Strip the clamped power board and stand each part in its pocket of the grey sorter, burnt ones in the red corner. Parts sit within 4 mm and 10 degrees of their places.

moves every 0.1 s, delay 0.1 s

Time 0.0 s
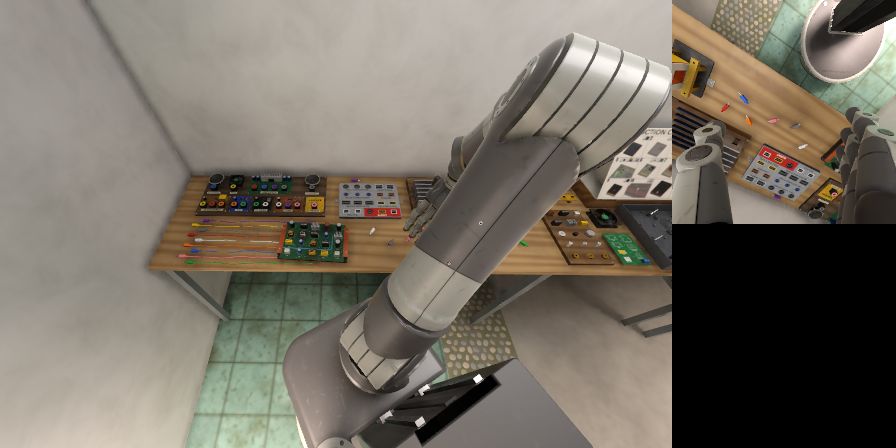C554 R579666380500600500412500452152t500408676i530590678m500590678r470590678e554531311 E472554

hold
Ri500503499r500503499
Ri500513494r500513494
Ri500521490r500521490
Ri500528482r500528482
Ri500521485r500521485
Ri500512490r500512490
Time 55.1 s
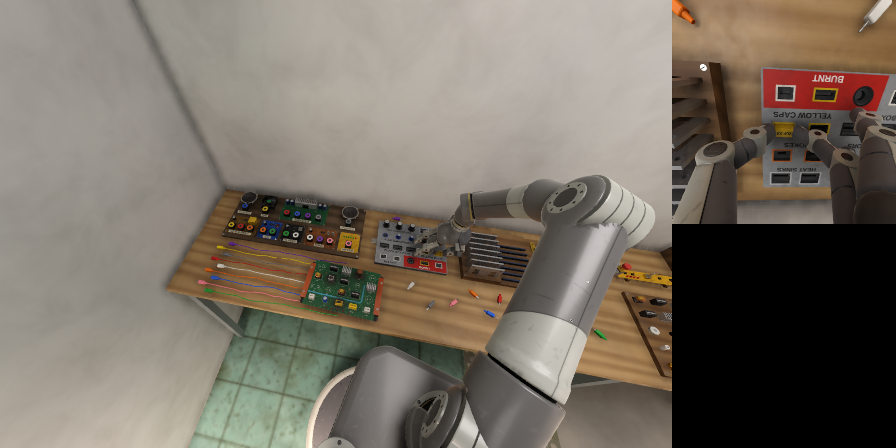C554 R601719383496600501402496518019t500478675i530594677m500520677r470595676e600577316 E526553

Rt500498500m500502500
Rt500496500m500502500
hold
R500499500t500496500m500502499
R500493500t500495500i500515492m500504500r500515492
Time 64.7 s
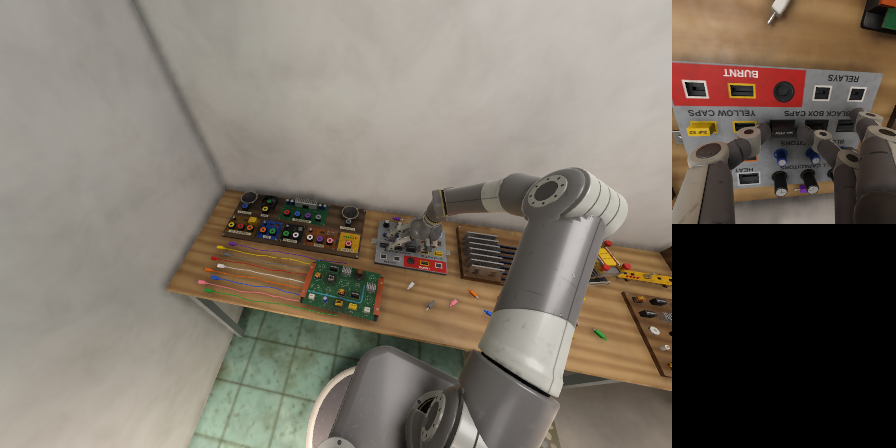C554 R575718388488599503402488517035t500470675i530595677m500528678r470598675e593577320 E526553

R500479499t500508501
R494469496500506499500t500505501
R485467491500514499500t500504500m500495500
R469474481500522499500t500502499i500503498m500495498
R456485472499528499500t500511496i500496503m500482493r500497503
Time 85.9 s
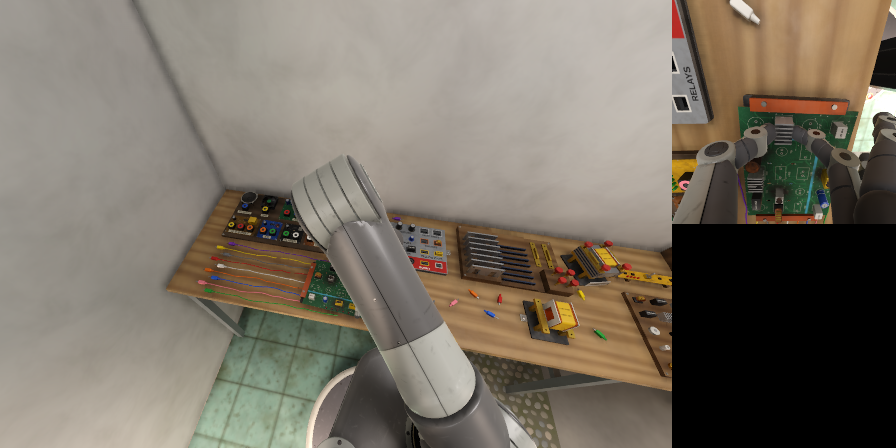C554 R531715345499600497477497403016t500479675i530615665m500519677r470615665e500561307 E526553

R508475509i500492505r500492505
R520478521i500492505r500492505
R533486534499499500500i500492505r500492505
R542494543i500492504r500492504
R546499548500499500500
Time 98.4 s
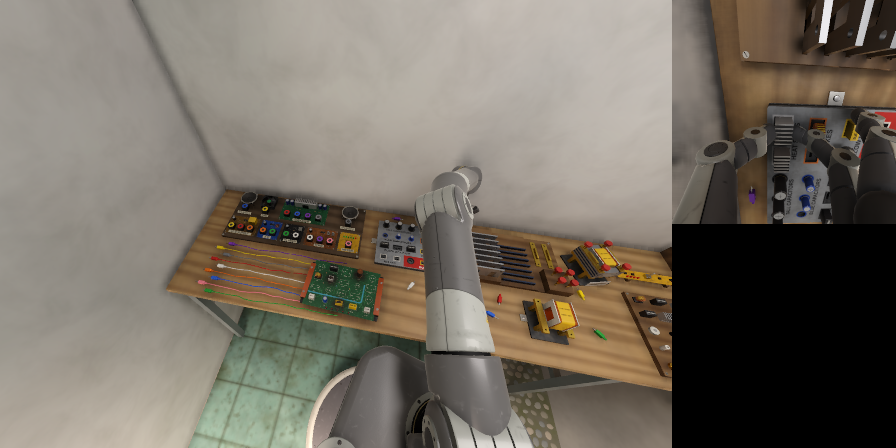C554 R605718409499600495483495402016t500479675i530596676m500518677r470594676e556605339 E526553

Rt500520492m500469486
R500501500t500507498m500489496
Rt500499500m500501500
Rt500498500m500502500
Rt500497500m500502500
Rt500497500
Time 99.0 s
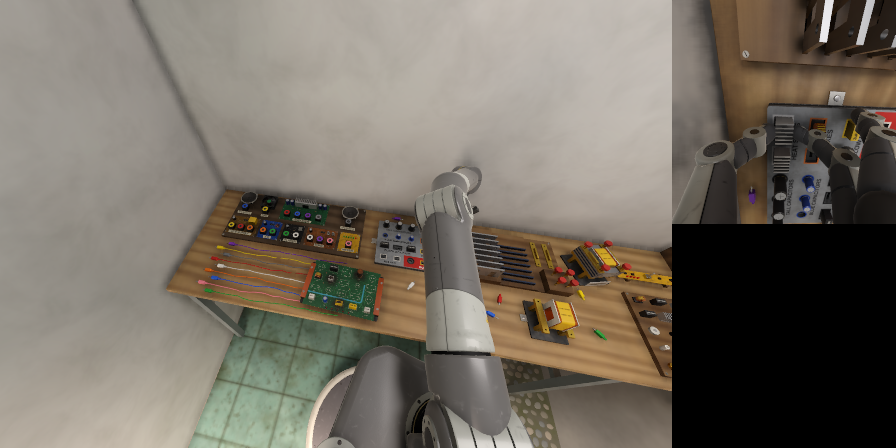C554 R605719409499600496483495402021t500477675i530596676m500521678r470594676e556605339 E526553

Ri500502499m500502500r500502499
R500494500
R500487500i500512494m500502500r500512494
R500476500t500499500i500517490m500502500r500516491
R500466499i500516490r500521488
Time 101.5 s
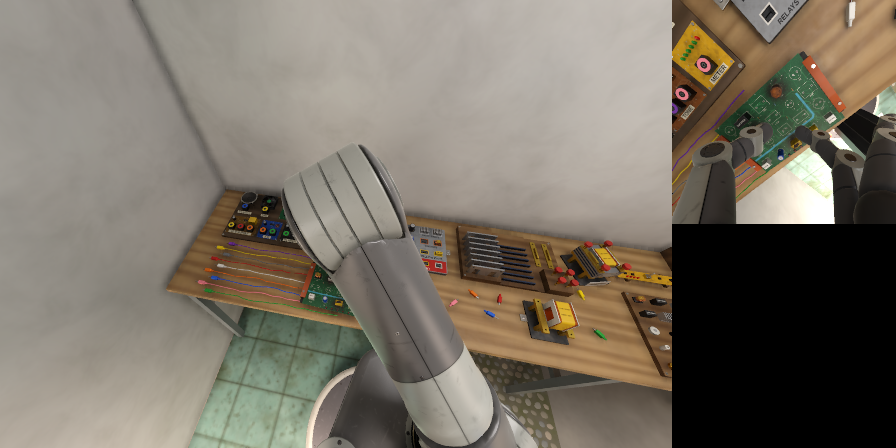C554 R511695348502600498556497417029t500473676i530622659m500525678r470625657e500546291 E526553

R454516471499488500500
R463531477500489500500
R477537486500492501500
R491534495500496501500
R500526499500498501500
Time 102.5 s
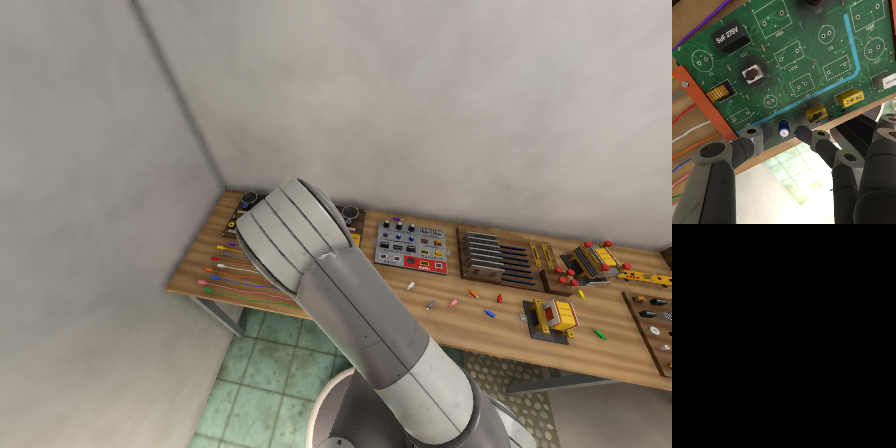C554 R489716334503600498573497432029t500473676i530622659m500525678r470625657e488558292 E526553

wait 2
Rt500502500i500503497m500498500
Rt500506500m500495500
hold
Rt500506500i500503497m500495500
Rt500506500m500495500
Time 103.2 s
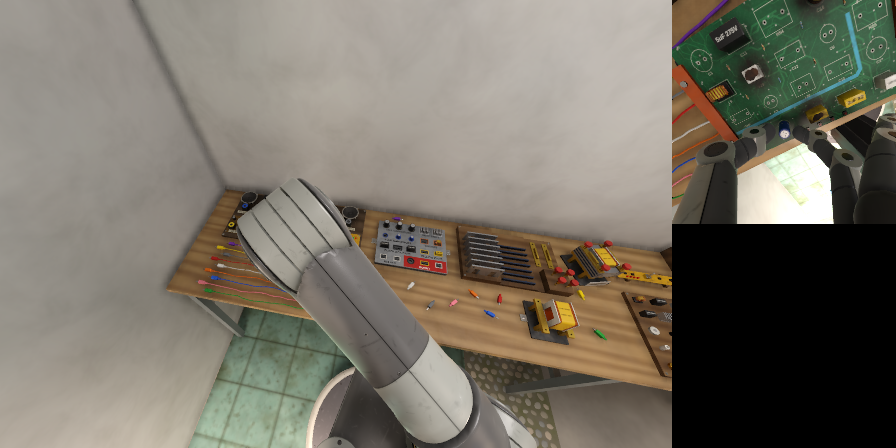C554 R489716334502600498573497432021t500477676i530621660m500521678r470625657e488558292 E526553

Rt500505500m500495500
Rt500505500m500495500
Rt500502499m500498499
Rt500512495i500502498m500482492r500496504
Rt500521490i500498501m500467483r500493506
Rt500527486i500494504m500460476r500493506
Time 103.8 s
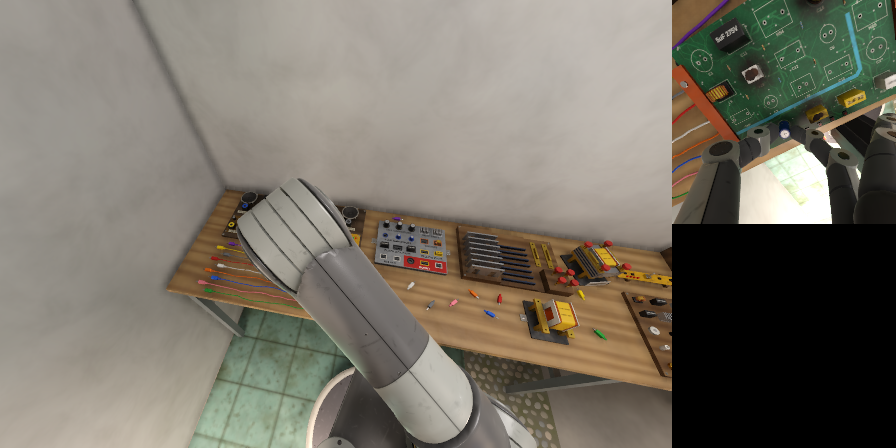C554 R489716334502600498573497432012t500482676i530620661m500517678r470625657e488558292 E526553

R500496500i500493505m500461477r500492506
R500491500t500527486i500495503m500461477r500492506
R500483500t500526487i500498501r500492506
R501479499i500501499r500492505
R507476507i500503498r500492505
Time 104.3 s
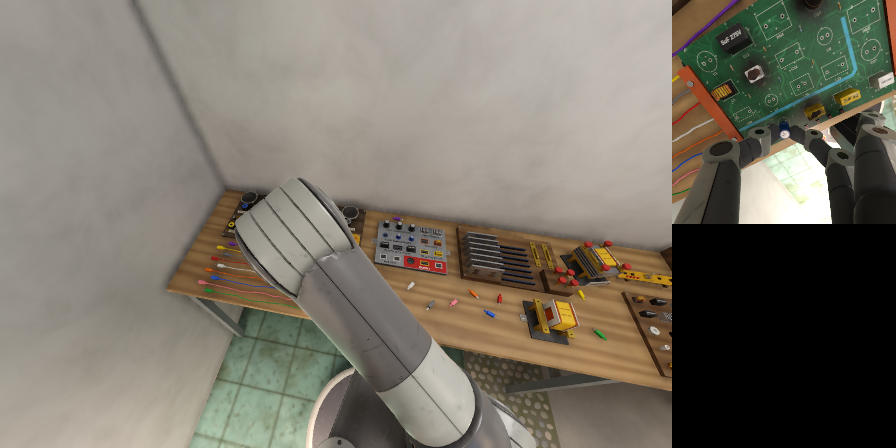C554 R489712334502600498573497432008t500484675i530605672m500516677r470613666e489555290 E526553

R515476516r500492505
R525482529r500492505
R534490540499499500500r500492504
R539496546
R541499547500499500500
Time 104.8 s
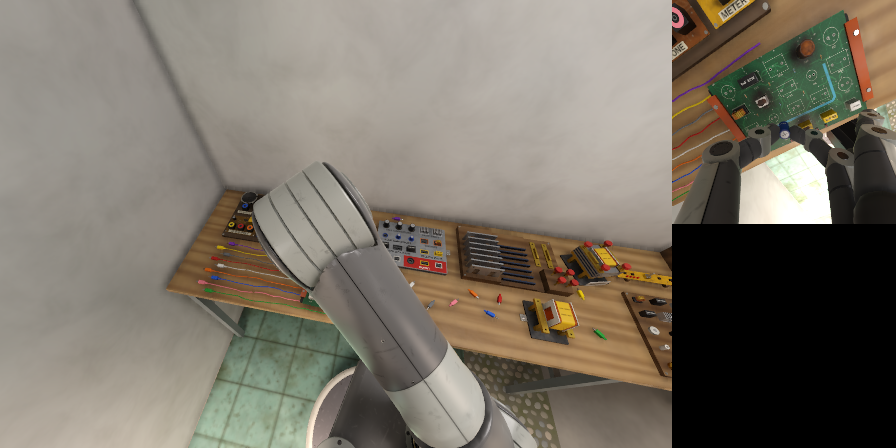C554 R499702346502600498574497432008t500484675i530605672m500516677r470601674e495551293 E526554

R542500547i500503498r500496502
R541500547501499500500
R541500547
R541500547501499500500
R541500547
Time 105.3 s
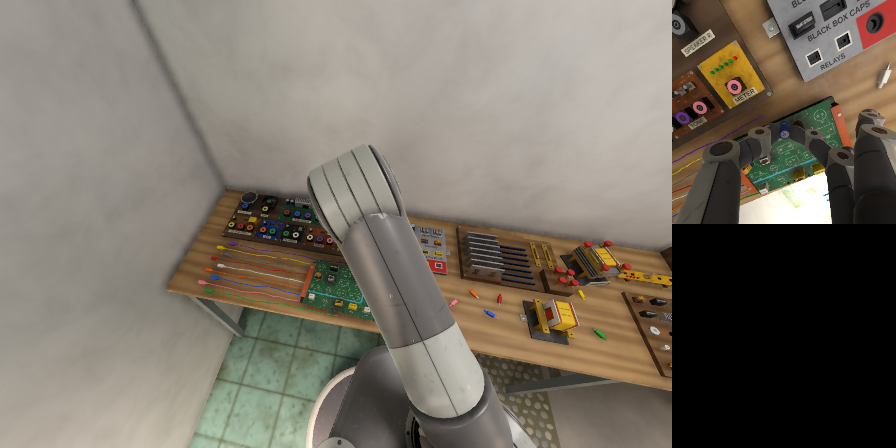C554 R521702372502600497575496434008t500484675i530605672m500516677r470595676e506559310 E526553

R541500547500499500500
R541501546500499500500
R540504545501499500500
R532512537
R523521527501499500500
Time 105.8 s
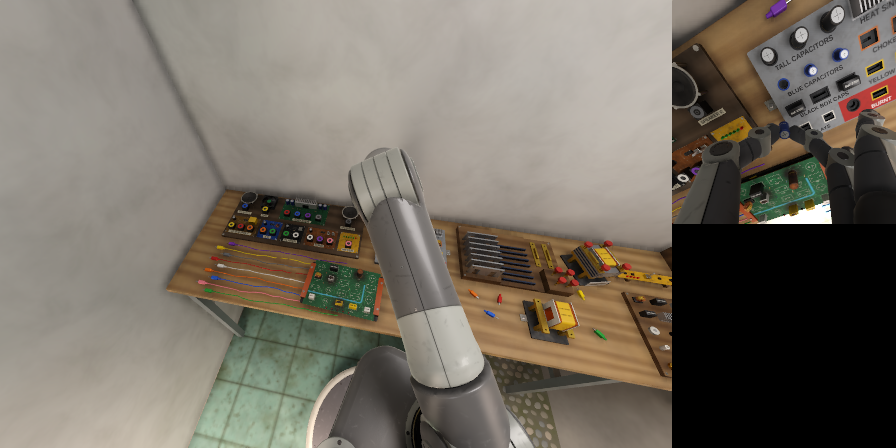C554 R543702398503600497576496435008t500484675i530605672m500516677r470595677e520572325 E526553

R512525515
R504524505
R500519500
R499513499
R499507500
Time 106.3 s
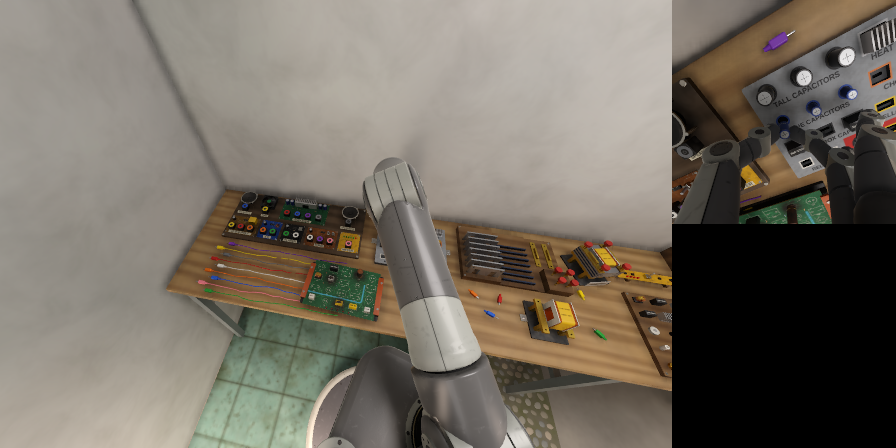C554 R550714406503600497577496436008t500484675i530605672m500516677r470595677e526585333 E526553

hold
hold
R500502500500500499500
R499504500
R499507500
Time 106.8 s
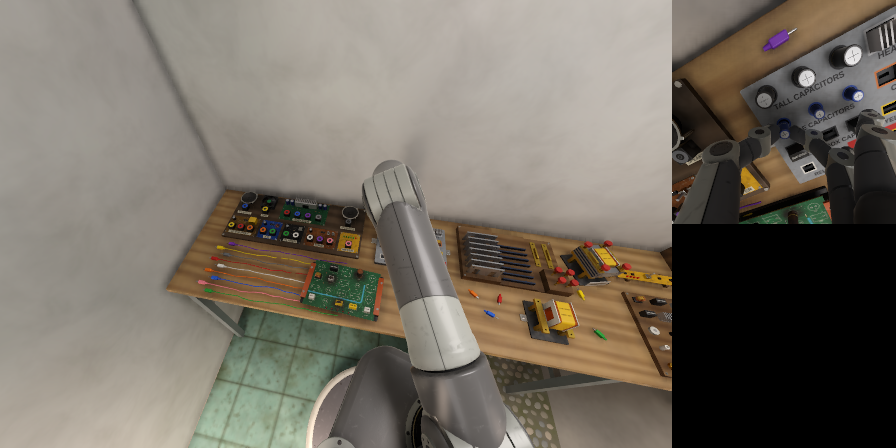C554 R550716406503600498577496436008t500484675i530605672m500516677r470595677e525587333 E526553

R500507500
hold
R500501500
hold
hold
R500500500t500513495i500502499m500479491
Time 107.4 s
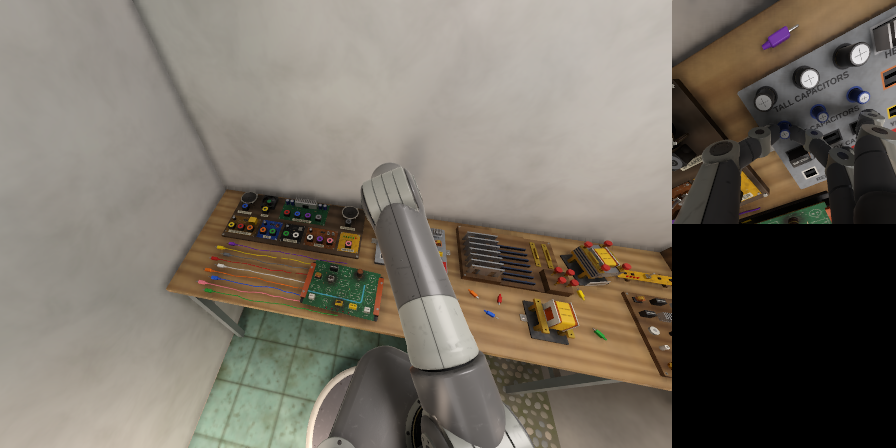C554 R550719406503600498577496436008t500484675i530605672m500516677r470595677e525588333 E526553

Rt500501500i500501500m500499500
Rt500498500m500501500
Rt500497500m500502500
R500500500t500496500m500502499
Ri500501499r500502499
R500499500t500497500
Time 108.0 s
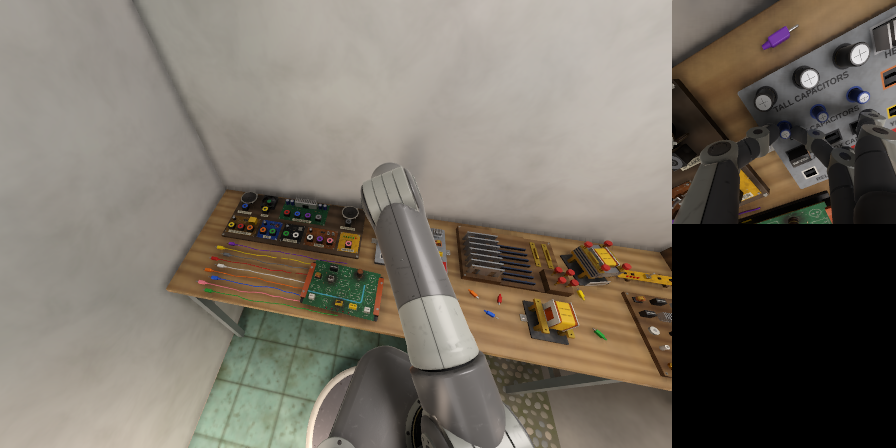C554 R550719406503600498577496436014t500481675i530605673m500519678r470595677e525588333 E526553

R500494500t500497500i500502499
R500486500i500508495r500509495
R497476497500496500500i500515490m500501500r500517490
R493470492500492500500t500499501i500511492m500501501r500519489
R479475481500483500500t500499501i500514489r500518488
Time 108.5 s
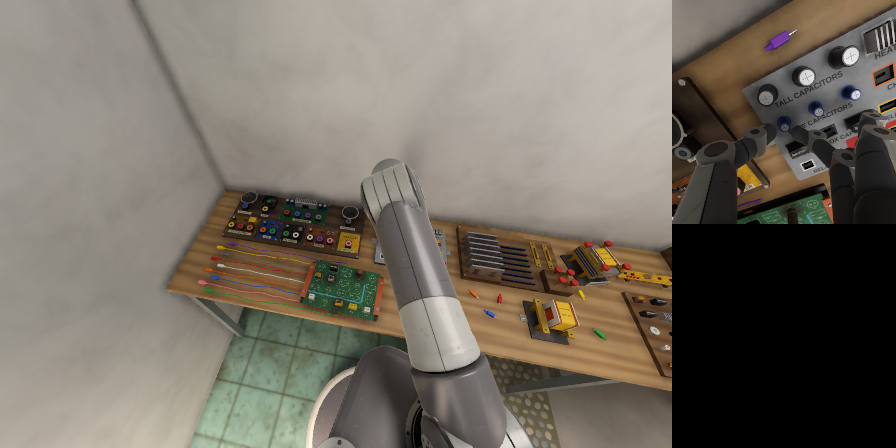C554 R549713405503600498578496438019t500478675i530608670m500520677r470603672e524584332 E526553

R465485468499474500500i500510492m500501501r500513490
R456493459499468499500t500499500i500510492r500508493
R454497457500465500500i500508493r500505495
R454500456499464500500
R455500457499465500500
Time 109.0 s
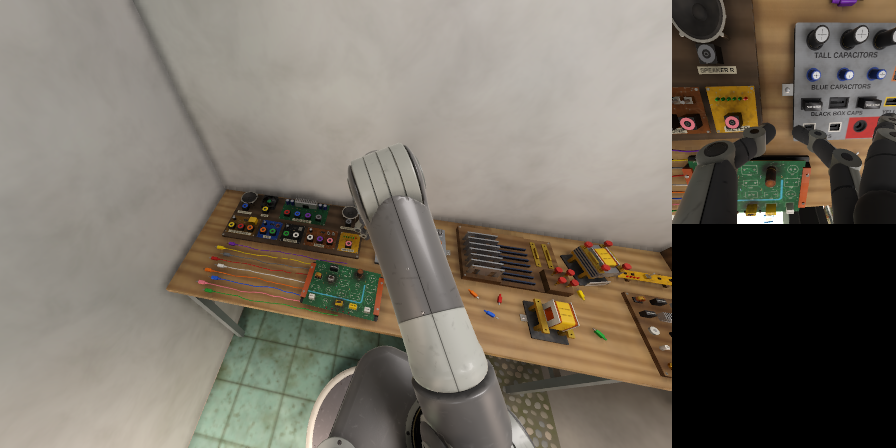C554 R531705388504600500598496483021t500476676i530622660m500521678r470623658e518565320 E526553

R454500457499465500500i500503497r500501499
R454500457499464500500
R455500457499465500500r500501500
R454500457499465501500i500504497
R454500457499465501500
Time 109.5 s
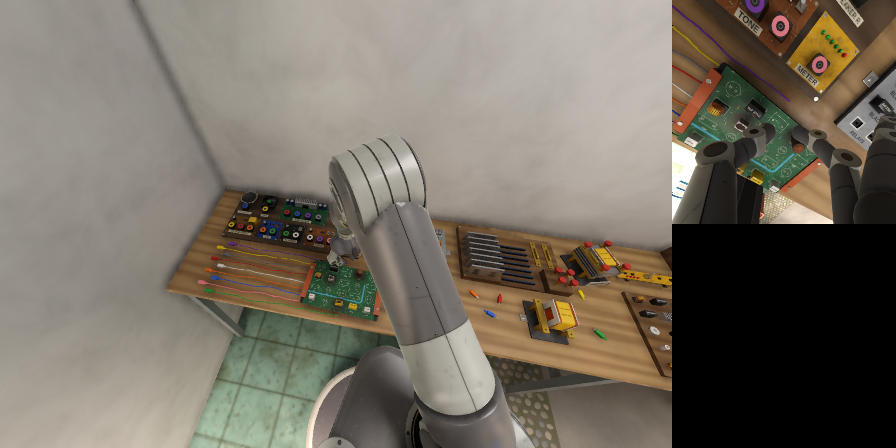C554 R506705364504600503587495550022t500476676i530622659m500521678r470625657e511554308 E526553

R455500458499465500500i500502498
R455503458499466500500
R457507460499468500500
R470515471500475500500
R483522484500483501500
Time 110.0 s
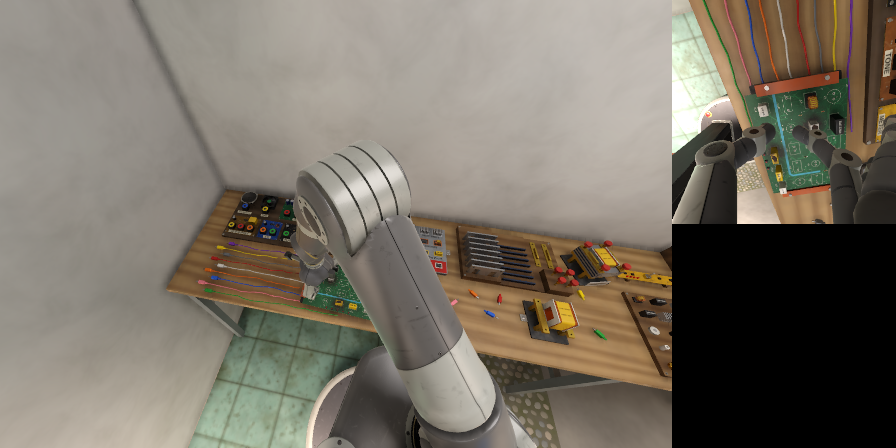C554 R482707340502600504538496592022t500476676i530625657m500521678r470625657e503550298 E526553

R494523494499492501500
R499517500
R500511500
R500507499
hold
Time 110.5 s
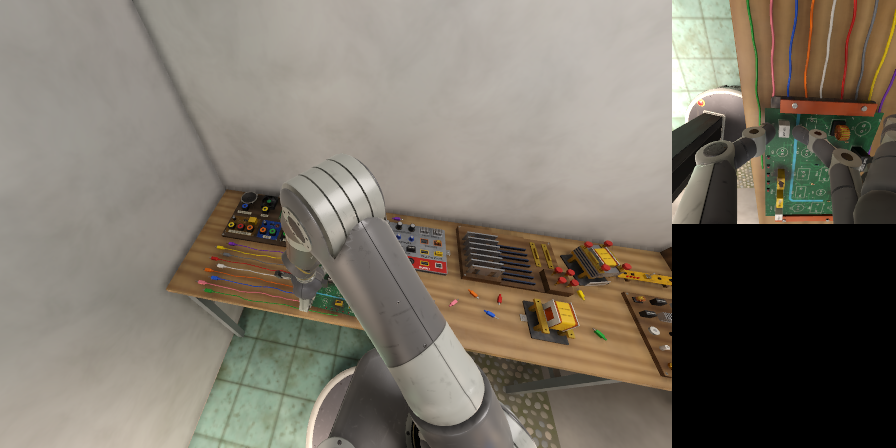C554 R477717336501600503523497597022t500476676i530625657m500521678r470625657e498557302 E526553

R501501500
hold
hold
Rt500505500m500494500
R501501500
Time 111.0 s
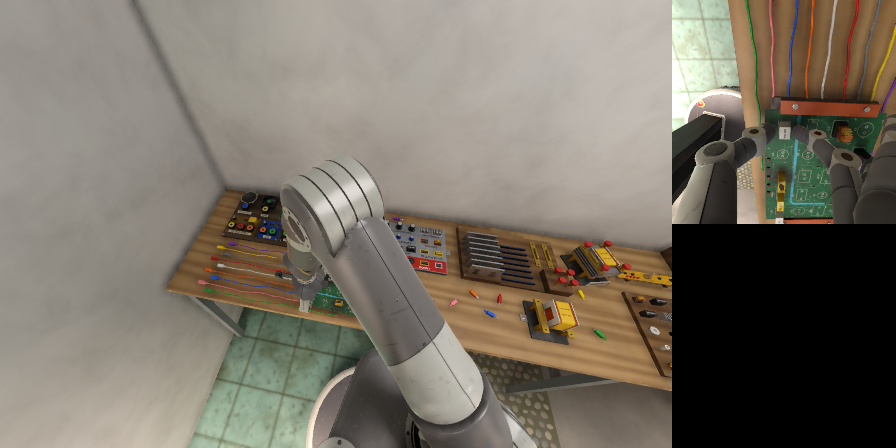C554 R477717336501600503523497597021t500476676i530625657m500521678r470625657e498557302 E526553

hold
Rt500504500m500499499
Rt500504500m500500499
Rt500504500
Rt500499500m500498500
R501500501t500509496i500497503m500482493r500498502
R501496501t500518491i500493506m500468484r500494505
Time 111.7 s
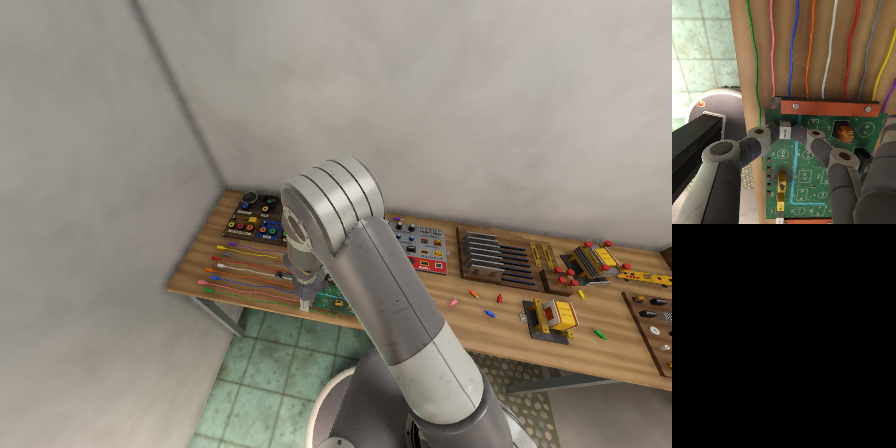C554 R477717336501600503523497597013t500482676i530625657m500519678r470625657e498557302 E526553

R500490500t500526486i500493506m500459476r500491508
R500481500t500526486i500492506m500461477r500491507
R502474501t500526487i500492506r500492506
R512473507500499500500i500492506r500492506
R524474515t500525488i500492505r500492505
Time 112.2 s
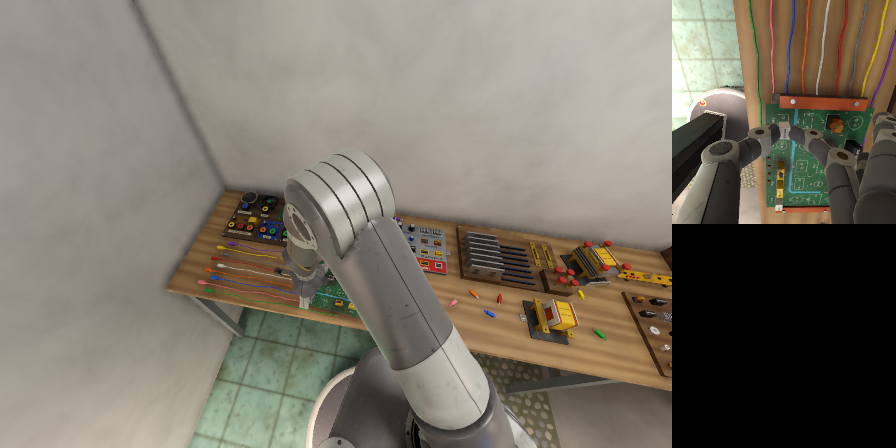C554 R478710336501600504523496597008t500484674i530615665m500515677r470615665e501552299 E526553

R538482523500499500500i500492505r500492505
R548491530i500492505
R552497533499499500500i500492505r500494504
R554499534i500493504r500494503
R555500533500499499500
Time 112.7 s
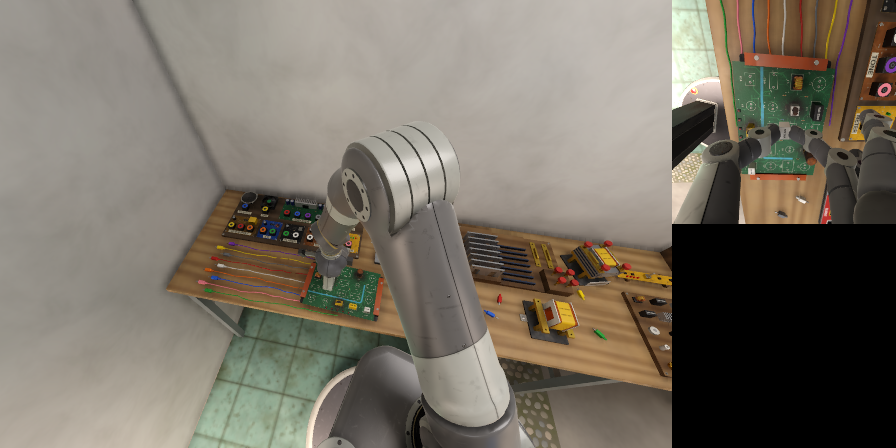C554 R498702350500600503521497598008t500484674i530604672m500515677r470605672e518546304 E526553

R554500533500499499500
R554500534500499500500i500498501r500497501
R554501534500499500500m500461477r500496502
R553502533501499500500
R550506531501499500500
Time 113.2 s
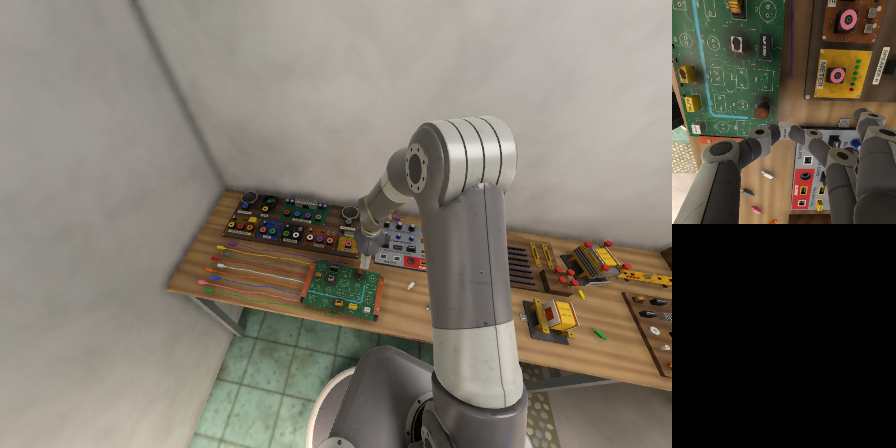C554 R528702369500600503519497598008t500484674i530599675m500515677r470598675e537550314 E526553

R538516523
R524526515
R510528506
R502524501
R499517500
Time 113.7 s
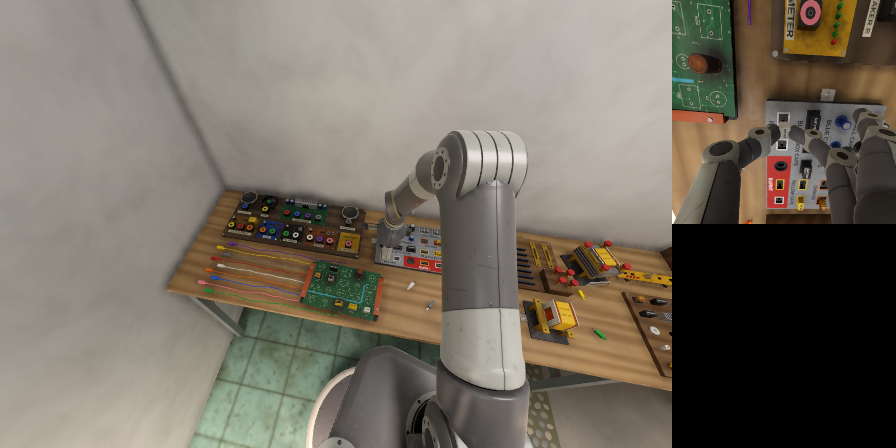C554 R545712380500600503518497598008t500484674i530598675m500515677r470596676e549561323 E526553

R500511500
R500505500
R500501499500499500500
hold
hold
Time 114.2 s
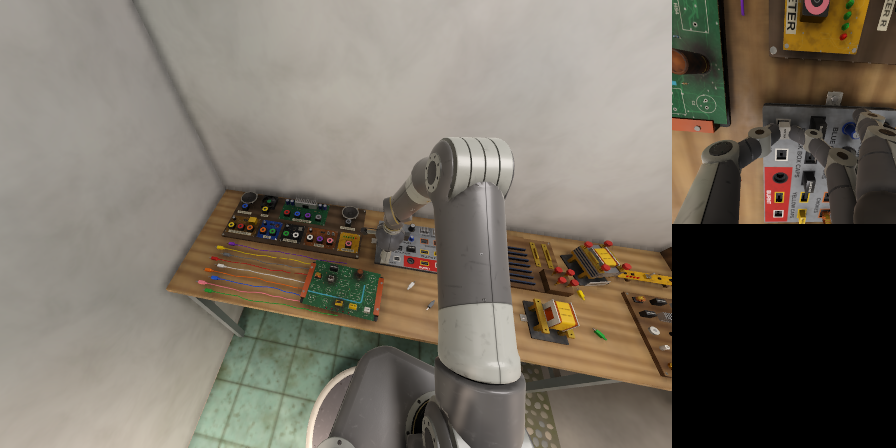C554 R545718380500600503517497598008t500484674i530598675m500515677r470596676e548564326 E526553

R500501499502500499500t500523489i500499500m500464480r500499500
R500502499504501499500t500518492m500471485r500498500
R500502499t500514494i500498500m500476489
R501502499t500512496i500497501m500479491
Rt500510496m500482492
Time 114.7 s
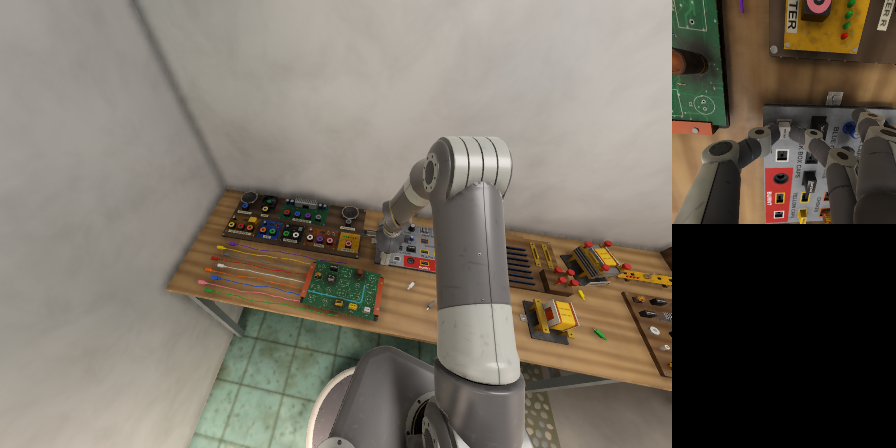C554 R546718380501600507518493598008t500484675i530597676m500515677r470594676e547564326 E526553

R500500500t500509497m500484494r500501500
Rt500509497m500485494
Rt500508497m500486494
Rm500487495
Rt500507497m500488495
R500499500
Rt500507498
R500500500
R500501500
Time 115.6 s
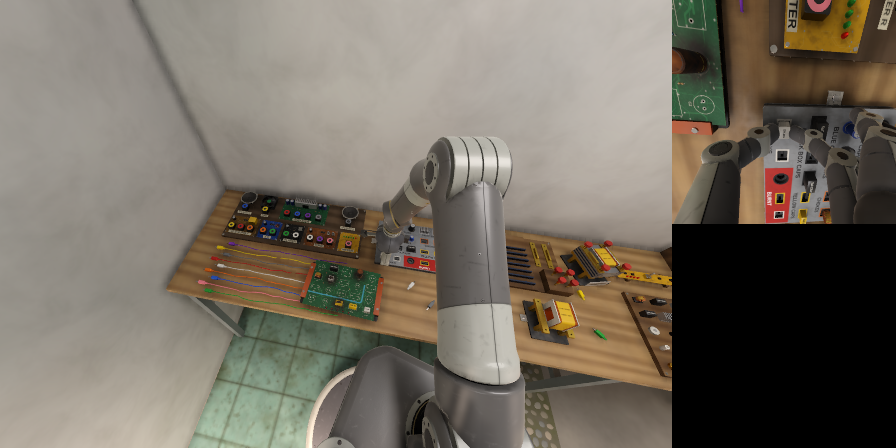C554 R546718380501600507518493598010t500483675i530594676m500516678r470595676e547564326 E526553

Rm500489496
hold
hold
Rt500504499m500494498
Rt500499500m500499500
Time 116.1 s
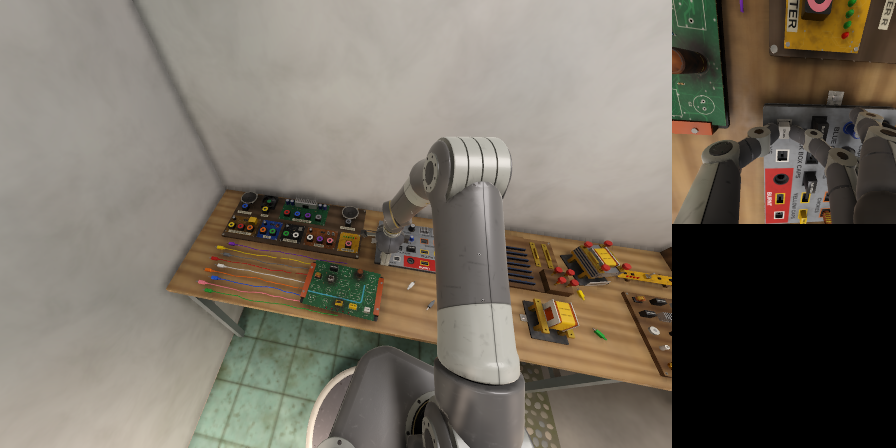C554 R546718380501600507518493598010t500483676i530594676m500516678r470595676e547564326 E526553

Rt500498500m500501500
Rt500497500m500502500
Rt500496500m500503499
hold
Rt500496500
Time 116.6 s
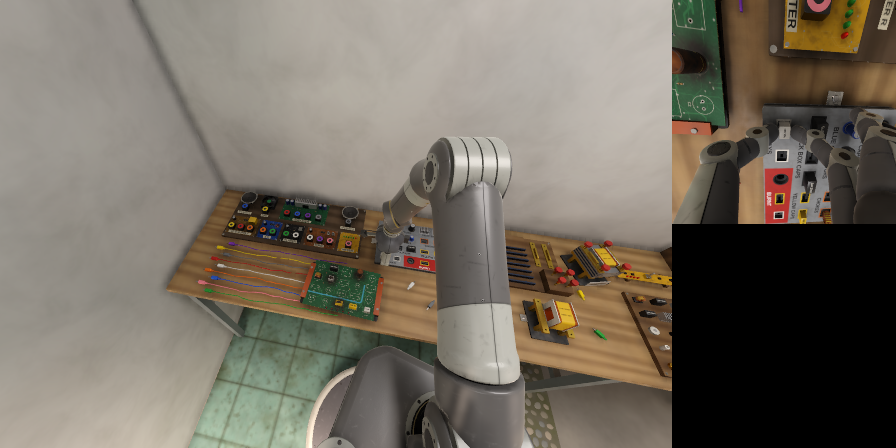C554 R546719380501600507518493598015t500480675i530594676m500519678r470595676e547564326 E526553

Rt500496500
hold
R500500500t500497501
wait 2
R500490500t500501500i500530481m500497499r500530481
R499478499t500510497i500526485m500484494r500525485
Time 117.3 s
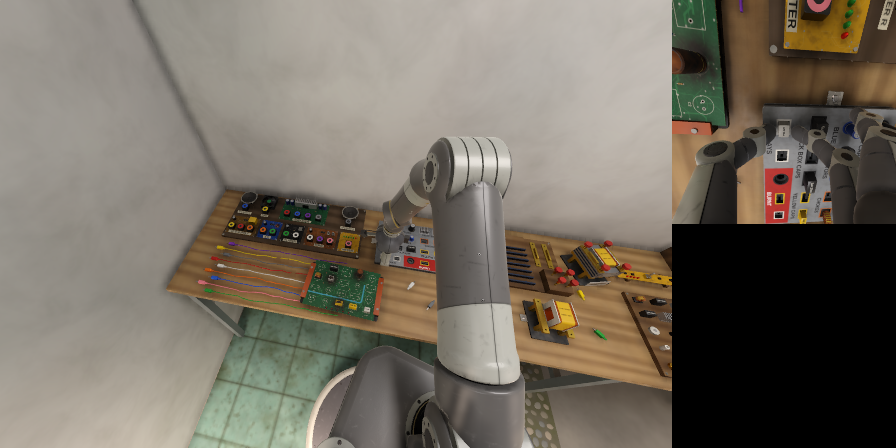C554 R546718380501600507518493598019t500477675i530594676m500520678r470595676e547564326 E526553

R497467495t500520492i500515491m500470486r500514491
R493464488499500500500t500500501i500510492m500502502r500510492
R481473471498501500500i500505496
R470486454496501501500t500493503i500507495m500514506
R465495446496501501500i500505496
